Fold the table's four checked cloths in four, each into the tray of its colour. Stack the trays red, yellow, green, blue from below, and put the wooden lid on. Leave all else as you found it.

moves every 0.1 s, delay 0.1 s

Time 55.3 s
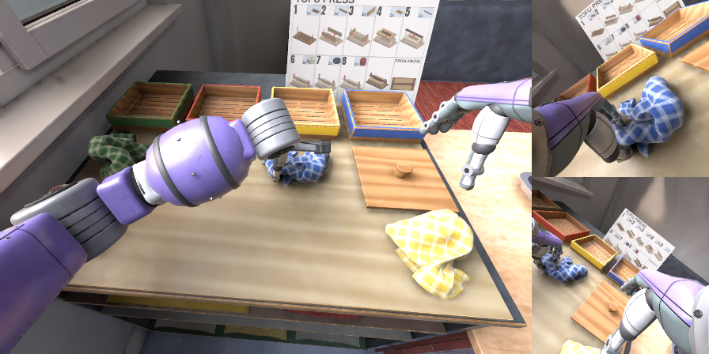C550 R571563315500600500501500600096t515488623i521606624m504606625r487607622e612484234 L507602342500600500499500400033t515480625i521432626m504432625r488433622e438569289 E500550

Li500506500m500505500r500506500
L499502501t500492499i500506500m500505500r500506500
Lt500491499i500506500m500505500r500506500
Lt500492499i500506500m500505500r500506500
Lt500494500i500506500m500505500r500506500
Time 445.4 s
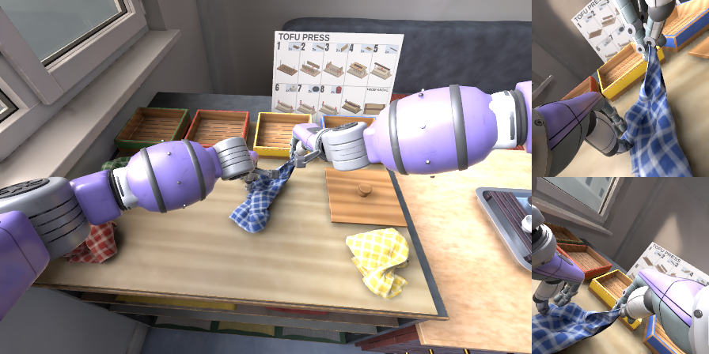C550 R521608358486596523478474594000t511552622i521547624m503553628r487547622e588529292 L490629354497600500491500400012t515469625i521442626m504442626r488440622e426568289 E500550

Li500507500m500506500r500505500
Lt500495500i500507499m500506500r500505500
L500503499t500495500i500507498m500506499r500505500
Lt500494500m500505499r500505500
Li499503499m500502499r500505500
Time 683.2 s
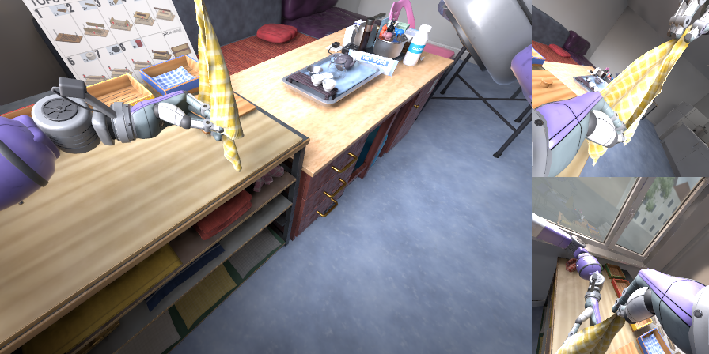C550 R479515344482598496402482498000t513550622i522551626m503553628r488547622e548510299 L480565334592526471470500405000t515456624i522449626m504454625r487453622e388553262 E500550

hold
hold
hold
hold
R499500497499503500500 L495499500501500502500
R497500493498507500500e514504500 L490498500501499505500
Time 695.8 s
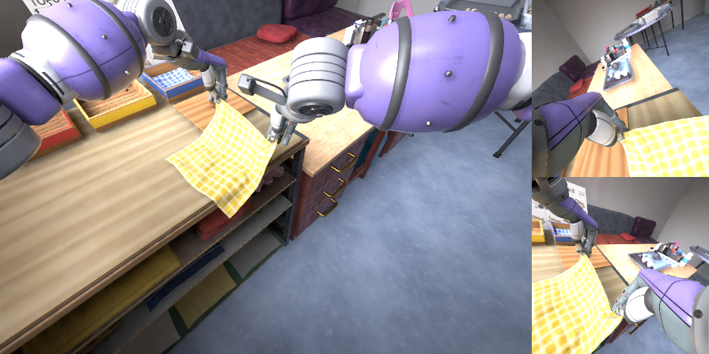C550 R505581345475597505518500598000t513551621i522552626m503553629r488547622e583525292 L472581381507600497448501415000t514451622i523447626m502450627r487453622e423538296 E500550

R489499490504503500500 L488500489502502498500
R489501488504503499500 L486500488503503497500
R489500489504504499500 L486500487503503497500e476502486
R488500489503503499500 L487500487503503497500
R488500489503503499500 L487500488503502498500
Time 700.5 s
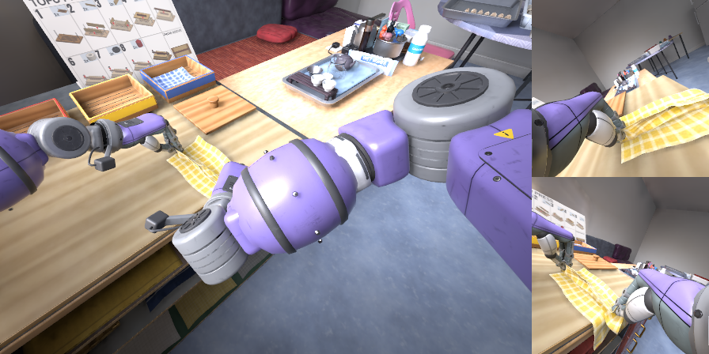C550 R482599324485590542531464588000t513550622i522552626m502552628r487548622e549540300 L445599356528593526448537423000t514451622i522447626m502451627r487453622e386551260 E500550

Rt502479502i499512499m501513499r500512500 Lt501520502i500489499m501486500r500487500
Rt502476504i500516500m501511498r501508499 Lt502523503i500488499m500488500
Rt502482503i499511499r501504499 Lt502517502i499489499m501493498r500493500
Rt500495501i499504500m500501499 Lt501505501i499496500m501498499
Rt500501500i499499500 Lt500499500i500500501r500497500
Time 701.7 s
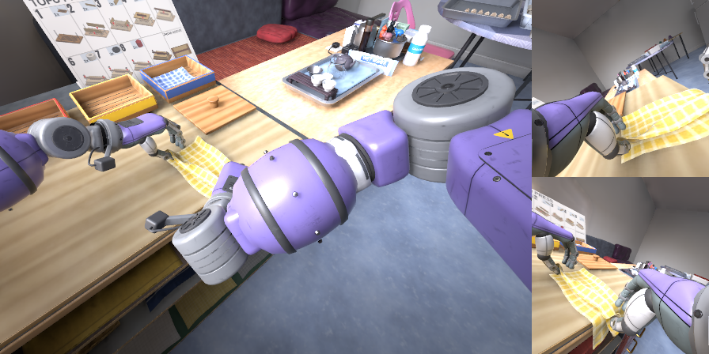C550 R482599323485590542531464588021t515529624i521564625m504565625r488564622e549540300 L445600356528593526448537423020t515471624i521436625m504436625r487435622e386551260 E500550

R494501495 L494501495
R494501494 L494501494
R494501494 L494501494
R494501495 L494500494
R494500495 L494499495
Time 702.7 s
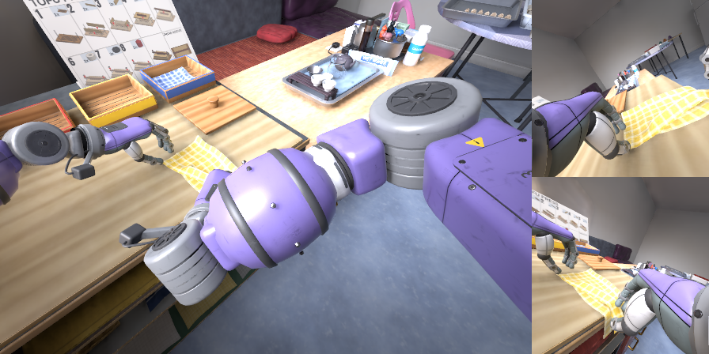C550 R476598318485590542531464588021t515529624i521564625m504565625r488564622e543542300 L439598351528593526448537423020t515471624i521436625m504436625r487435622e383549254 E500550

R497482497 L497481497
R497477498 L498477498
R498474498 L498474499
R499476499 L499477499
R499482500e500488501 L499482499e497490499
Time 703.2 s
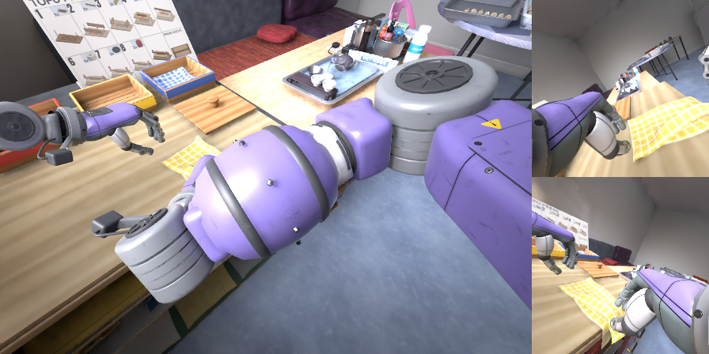C550 R474587317485590542531464588021t515529624i521564625m504565625r488564622e542536300 L438587349528592526448537423020t515471624i521436625m504436625r487435622e380544252 E500550

R500490500 L500489500
hold
R500500500
hold
hold
B500498503
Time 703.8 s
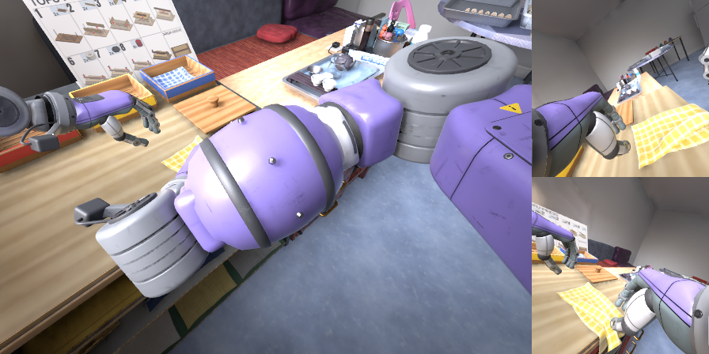C550 R474582317485590542531464588021t515529624i521564625m504565625r488564622e542533301 L437582349528593526448537423020t515471624i521436625m504436625r487435622e380541252 E500550

B501494508
B501490515
B502485521
B502481528
B503477533
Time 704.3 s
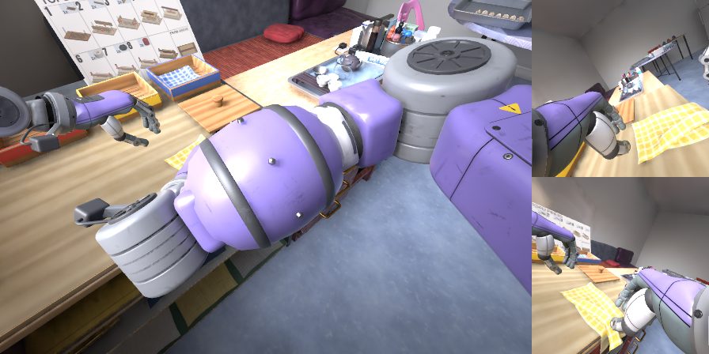C550 R474582317485590542531464588021t515529624i521564625m504565625r488564622e542533301 L438582349528593526448537423020t515471624i521436625m504436625r487435622e380542252 E500550

B503474538
B504471543
B504469546
B505466550
B505463553
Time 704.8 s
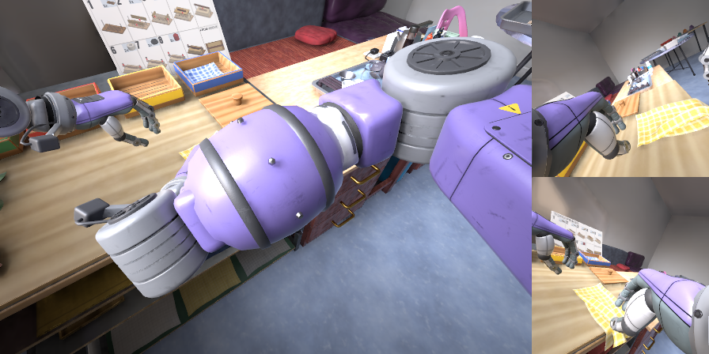C550 R474582317485590542531464588021t515529624i521564625m504565625r488564622e542533301 L438582349528592526448537423020t515471624i521436625m504436625r487435622e380542252 E500550

B506462555
B506461557
B506460559
B506460559
B506461557
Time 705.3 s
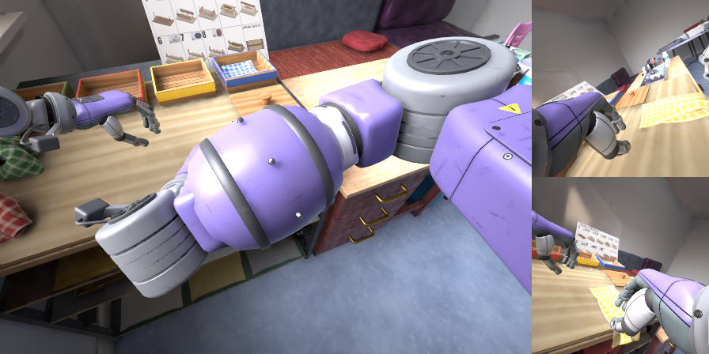C550 R474582317485590542531464588021t515529624i521564625m504565625r488564622e542533302 L438582349528592526448537423020t515471624i521436625m504436625r487435622e381542249 E500550

B505462556
B505463554
B505464552
B505467548
B504469545
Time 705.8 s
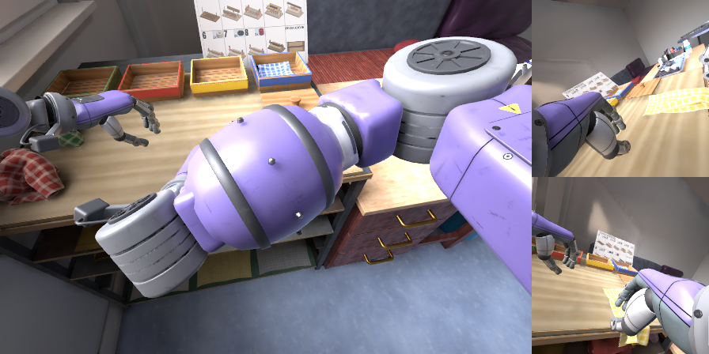C550 R474582317485590542531464588021t515529624i521564625m504565625r488564622e542533301 L437582349528592526448537423020t515471624i521436625m504436625r487435622e380542252 E500550

B504473540
B503476535
B502480530
B502484524
B502488518
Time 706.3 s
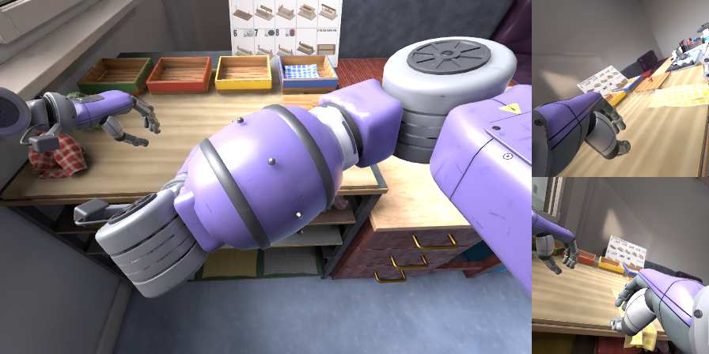C550 R474582317485590542531464588021t515529624i521564625m504565625r488564622e541533300 L437582349528593526448537423020t515471624i521436625m504436625r487435622e380541252 E500550

B501492511
hold
hold
hold
hold
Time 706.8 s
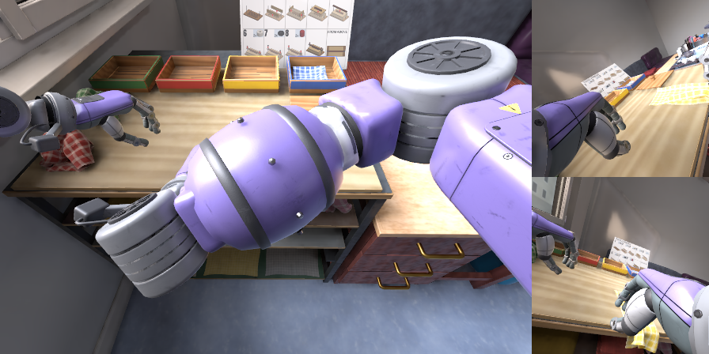C550 R474582317485590542531464588021t515529624i521564625m504565625r488564622e541533301 L437582349528593526448537423020t515471624i521436625m504436625r487435622e380541252 E500550

L500500500
hold
hold
R504500499502498500500t500495500i500506500m500506500r500506500 L504500494501497498500t500505500i500494500m500495500r500494500
R509501498505495500500t500489500i500512500m500511500r500511500 L509501488502494496500t500510500i500490500m500490500r500490500
R514501497507493500500t500486500i500514500m500514500r500511500 L513501483503492494500t500509500
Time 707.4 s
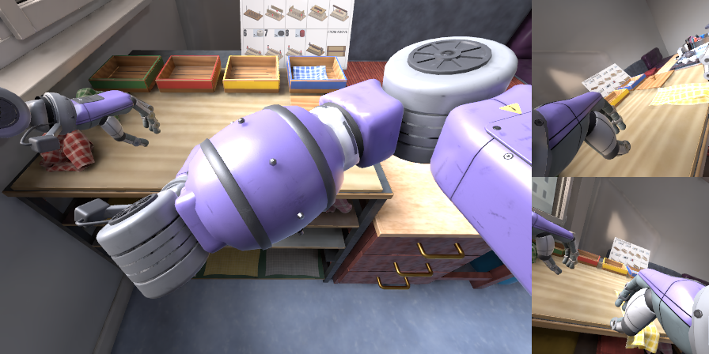C550 R475582316484589542530463588022t515528624i521565625m504566625r488565622e542533300 L438582348528592526450538422022t515472624i521435625m504435625r487434622e380541251 E500550

R516501497507493500500r500510500 L515502480503491493500
R517501497508492500500 L517503478503490492500i500498500
R518502496508492500500e517492500 L518502479503490492500e497510483
R518503496508492500500 L518502480503490492500
R519503497508491500500e522497499 L519504479504489492500
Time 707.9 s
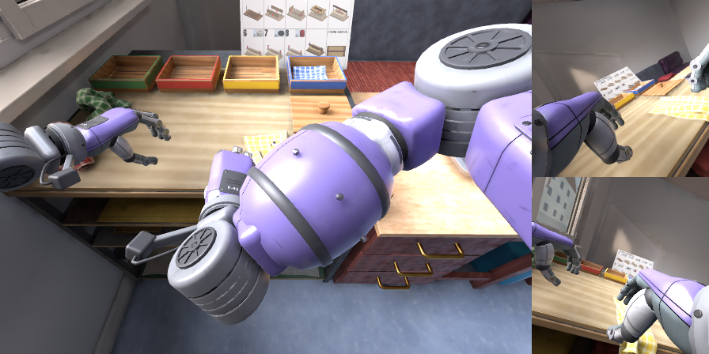C550 R482582315478583552518452586050t515515624i521579625m504579625r488579622e551530301 L446582338534587536468547418039t515481624i521426625m504426625r487425622e377541242 E500550

R522504496509490500500t500499500i500501500r500501500e528505497 L522504477505488491500
R524505495510490500500t500495500i500505500m500505500r500506500e532509496 L523504477505487490500e507533486
R524505495511490500500e534511494 L524505477506487490500
R525507494512492500500e532516492 L524508476509491492500
R526509494513495501500e529521491 L525509476514497496500
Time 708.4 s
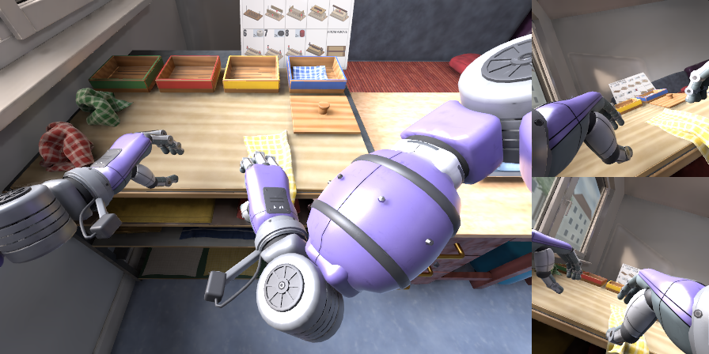C550 R493584313468573560504438578057t515511624i521583625m504583625r488584622e565532299 L457584327538577551494557418040t515481624i521426625m504426625r487425622e379556235 E500550

R527513493514497502500e528528488 L525513477517501498500
R528516493514498502500e530532484 L526516478517502498500
R527518493514498502500e531532481 L526519479517502499500
R524518494513497502500e529529479 L525518482516501499500
R521517496512498502500e526526479 L522519484515501499500
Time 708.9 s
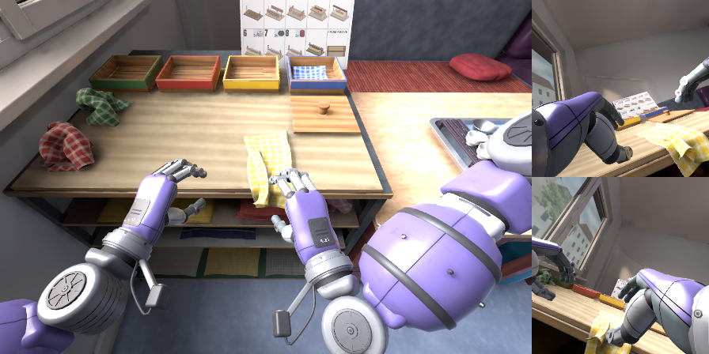C550 R507590310463557574501421561060t515510624i521584625m504584625r488585622e580546292 L470590316542558570499577436040t515481624i521426625m504426625r487425622e393580217 E500550

R517516498510498502500e520521481 L519518489512501500500
R513514499509499501500e514518484 L517517492510501501500
R512514500509499501500e511517484 L517514493510501500500
R513520500512499501500e510524481 L522518492513500500500
R515526500515500500500e508530478 L526522491515500500500
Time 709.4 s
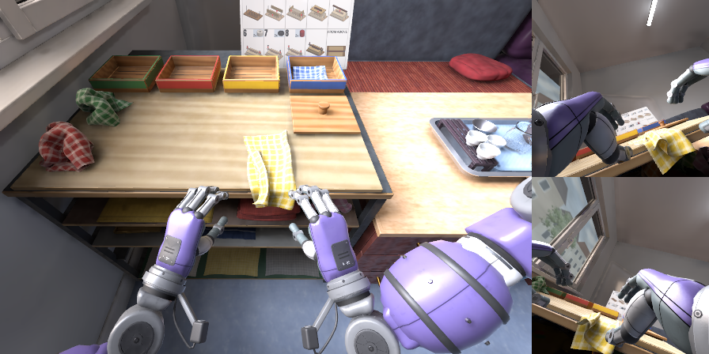C550 R516598309460541582501411545060t515510624i521584625m504584625r488585622e590557282 L480598310543541580499589454040t515481624i521426625m504426625r487425622e410592206 E500550

R514527499514500500500e504530478 L526522492514501500500
R510521500511500500500e502523482 L520517495511501500500
R505513500e501513489 L511509498506501500500
L504504499
R500500500500500500500 L500500500500500500500
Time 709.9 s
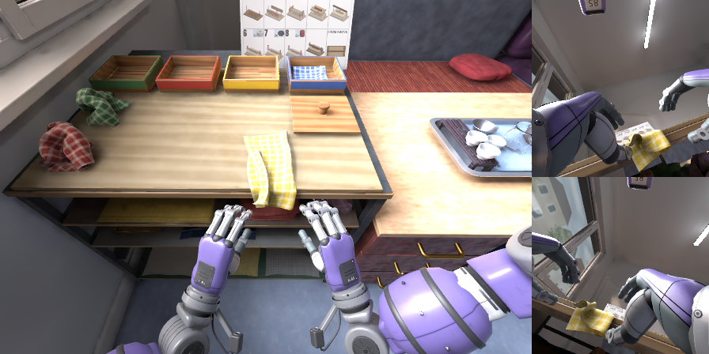C550 R521608309459524588500403526060t515510624i521584625m504584625r488585622e592570273 L491606307543524587500596473040t515481624i521426625m504426625r487425622e415597214 E500550

hold
hold
R499500501e507505489 L500500500
Re515510477
Re518513470
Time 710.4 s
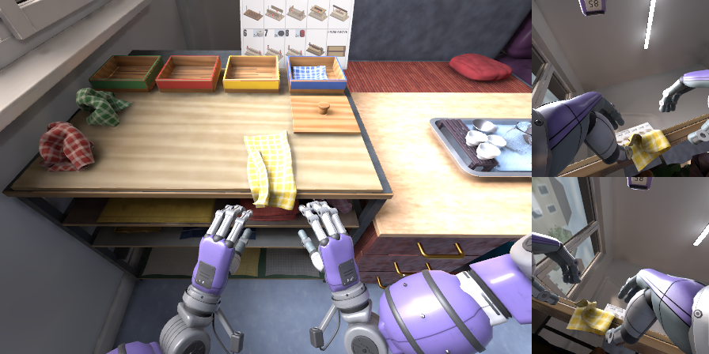C550 R521608309459523588501403526060t515510624i521584625m504584625r488585622e593570271 L491607307544524587500597474040t515481624i521426625m504426625r487425622e415597215 E500550

Re516513468
Re513513468
Re510513469
Re508513469
Re506512469
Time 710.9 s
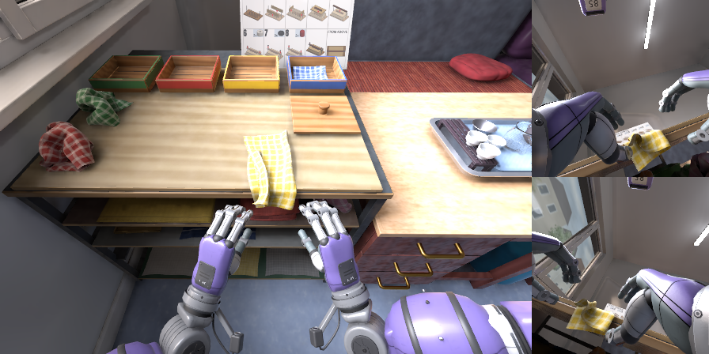C550 R521608309459524588500403526060t515510624i521584625m504584625r488585622e600577255 L491606307544524587500597474040t515481624i521426625m504426625r487425622e415597214 E500550

Re503512470
Re501512470
Re499512470
Re497512470
Re495512470
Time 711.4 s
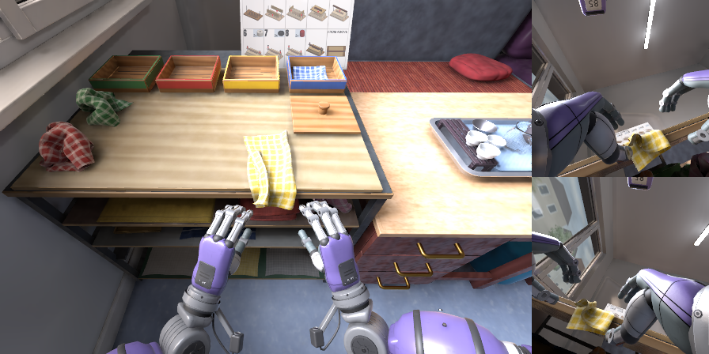C550 R521608309459524588500403526060t515510624i521584625m504584625r488585622e602583240 L491606307544524587500597474040t515481624i521426625m504426625r487425622e415597215 E500550

Re493512470
Re491512470
Re489512470
Re486512470
R500499500e484511470
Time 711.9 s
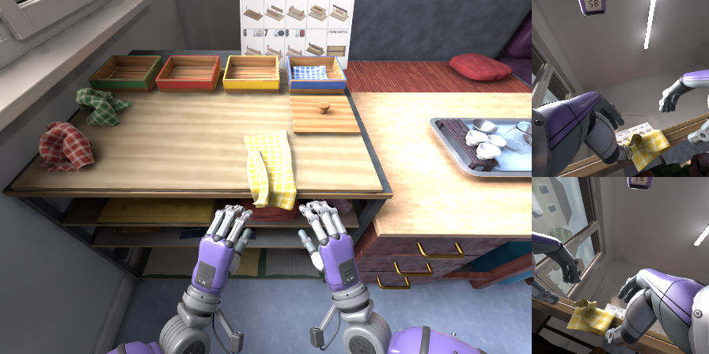C550 R521608309459524588500403526060t515510624i521584625m504584625r488585622e598589224 L491606307544524587500597474040t515481624i521426625m504426625r487425622e415597215 E500550

Re484510474
hold
hold
R500500500
hold
hold
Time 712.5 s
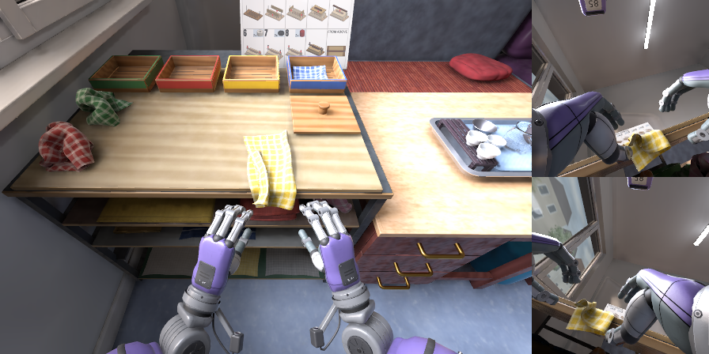C550 R521608309459524588500403526060t515510624i521584625m504584625r488585622e592593215 L491606307544524587500597474040t515481624i521426625m504426625r487425622e415597214 E500550

L502501505t500495500i500505500m500505500r500505500
L504502510499500500500
L505502516498501500500t500495500i500505500m500505500r500505500
L506503518497500500500t500499500i500501500m500501500r500503500
L506502517497500500500t500493499i500504499m500502499
L506501515t500499500i500502500m500502500
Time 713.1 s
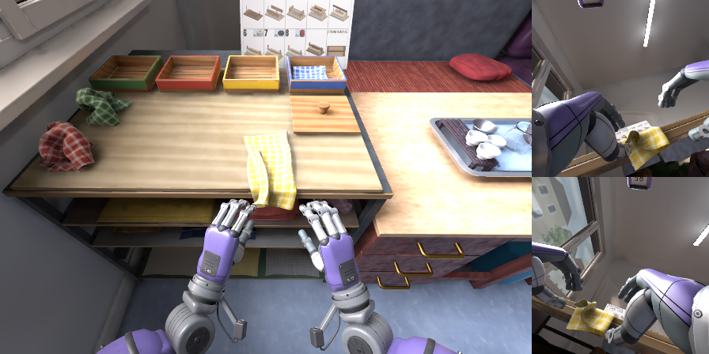C550 R521608309459524588500403526060t515510624i521584625m504584625r488585622e592593215 L493607313544526586500596472030t515476624i521431625m504431625r487431622e417599218 E500550

L505500514t500496499i500503499
L506500512499500500500t501489497i500507498m500504499
L505500510t500498500i500501500m500501500
L504500508t500494499i500503500m500502499
L503500506t499507502i500495502m500498501
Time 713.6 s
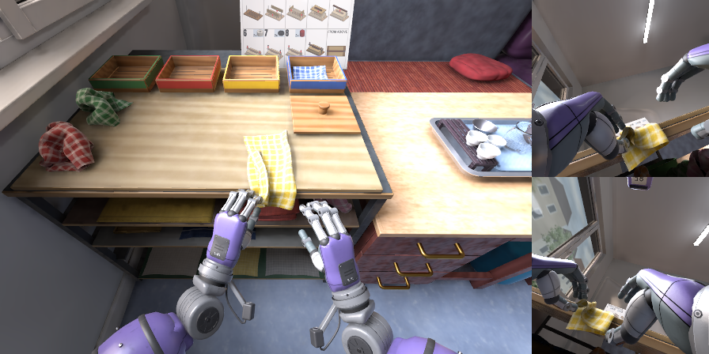C550 R521608309459524588501403526060t515510624i521584625m504584625r488585622e592593215 L496608320544528585500595469015t516467622i521437624m504434625r487432622e421601223 E500550

L502500503
L501500501
Li500499500
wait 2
Lt500495500i500505500m500505500r500505500
hold
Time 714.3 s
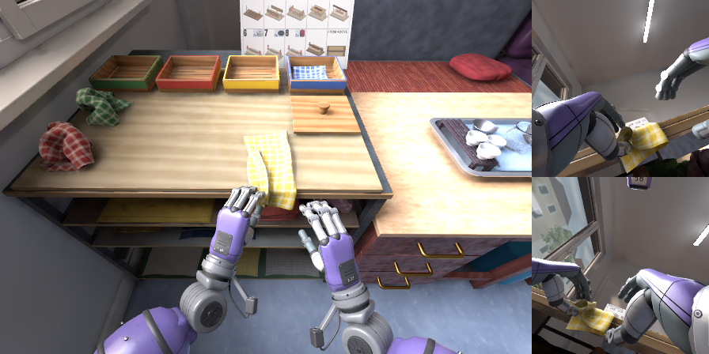C550 R521608309459524588501403526060t515510624i521584625m504584625r488585622e592593215 L497608321544528585500595469025t515473624i521433625m504433625r487432622e422601224 E500550

Li500505500m500506500r500505500
Lt500496500i500506500m500506500r500506500
Lt500496500i500506500m500506500r500505500
Li500506500m500506500r500506500
Lt500496500i500506500m500506500r500506500
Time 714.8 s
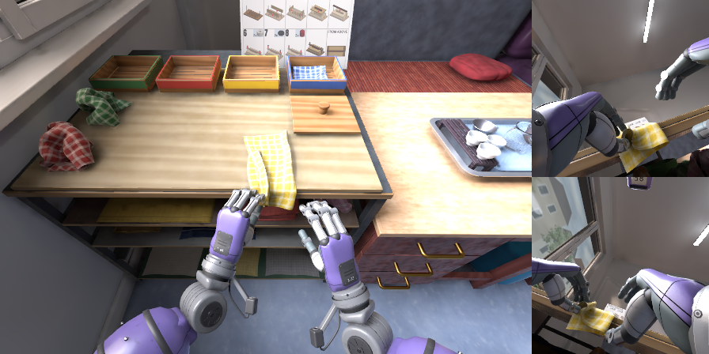C550 R521608309459524588501403526060t515510624i521584625m504584625r488585622e592593215 L497608321544528585500595469010t515467624i521441626m504441626r487440622e422601224 E500550

Lt500496500i500506500m500506500r500506500
Lt500496500i500506499m500506499r500506500
Lt500496500i500507498m500506499r500506500
Lt500496500m500505500r500506500
Lt500495500
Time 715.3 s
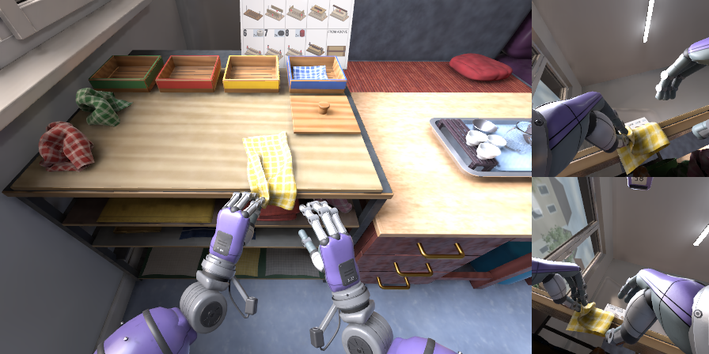C550 R521608309459524588501403526060t515510624i521584625m504584625r488585622e592593215 L497608321544528585500595469000t515462624i521448626m504449625r487448622e422601224 E500550

Lt500493500i500504499
hold
Lt502481493i499509497m500507497
Lt505465482i497519491m501511493
Lt507455472i496526486m502515491
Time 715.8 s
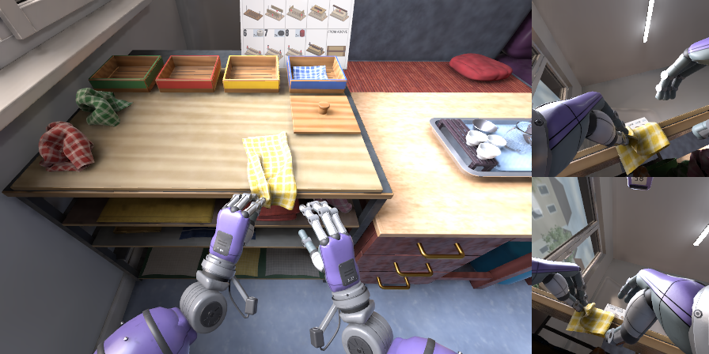C550 R521608309459524588501403526060t515510624i521584625m504584625r488585622e592593215 L497608321544528585500595469000t514460626i522449626m504451627r487453622e422601224 E500550

Lt507459474
Lm502512493
hold
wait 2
L499500500501500500500
L497501500
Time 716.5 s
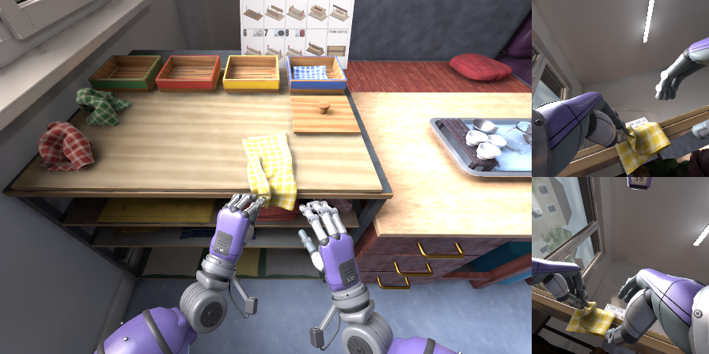C550 R521608309459524588501403526060t515510624i521584625m504584625r488585622e592593215 L497608321544528585500595469000t515454624i522449626m504454625r487453622e422601224 E500550

L495501499502500500500
L494502498503500500500
L494502498503500500500
L493502498503500500500
L493502499503500500500
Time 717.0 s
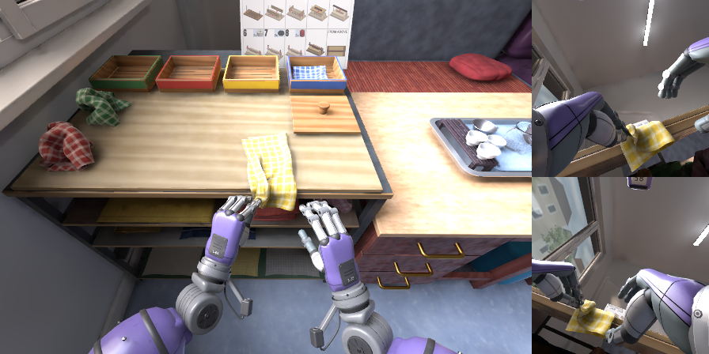C550 R521608309459524588501403526060t515510624i521584625m504584625r488585622e592593215 L494608321544524586500596473000t515455624i522449626m504454625r487453622e420600225 E500550

L493503499503500500500
L494502499503500500500
L494502498503500500500
L495502499
L496501499501500500500
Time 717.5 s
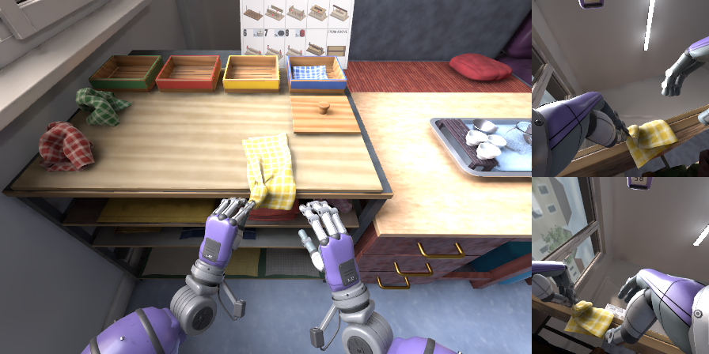C550 R521608309459524588501403526060t515510624i521584625m504584625r488585622e592593215 L491609320544520588499598478000t515454624i522449626m504454625r487453622e418599226 E500550

hold
hold
L500501500
hold
L500500500t506462476i496526486
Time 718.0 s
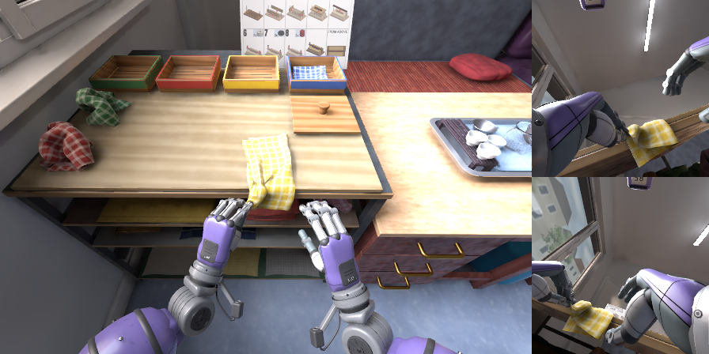C550 R521608309459524588501403526060t515510624i521584625m504584625r488585622e592593215 L490610320544519588499598479000t515454624i522449626m504454625r487453622e417599226 E500550

Lt504474485i497515493m500504495r500495500
Lt501499497i499500498m500490499r499485501
Lt501517501i500487499m499479502r500484501
Lt502521502i502485500m500482501r501490499
Lt501523502i501486499m501483501r501492499
Lt500509501i501494500m501495499
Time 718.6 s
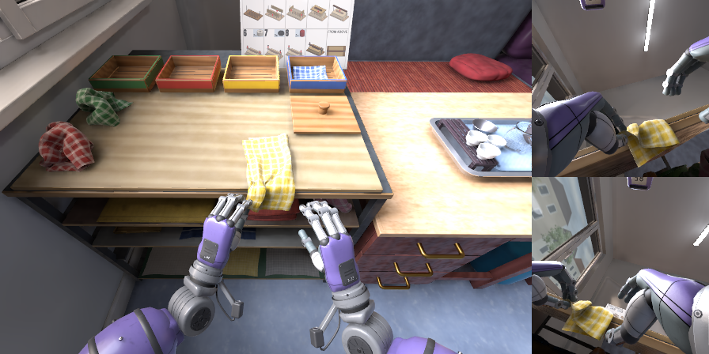C550 R521608309459524588501403526060t515510624i521584625m504584625r488585622e592593215 L490610320544519588499598479012t515465624i521439625m503437626r487438622e417599226 E500550

Lt500501500i501500500m501499500
Li500502500m500502500
hold
hold
L498500497501500500500t500502500i500498500m500498500r500497500
L496501493502500500500t500503500i500496500m500497500r500496500
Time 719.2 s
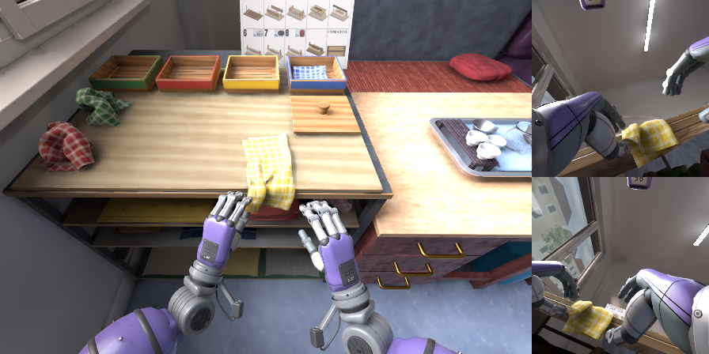C550 R521608309459524588501403526060t515510624i521584625m504584625r488585622e592593215 L490610320544519588499598479024t515473624i521434625m504433625r487433622e417599226 E500550

L495502488503500500500t500509500i500491500m500491500r500491500
L497503486504500500500t500513500i500487500m500487500r500487500
L502505486504500500500t500517500i500484500m500483500r500486500
L507507487504500500500t500515500i500486500m500486500r500486500e503501503
L509506490504500500500i500491500m500491500
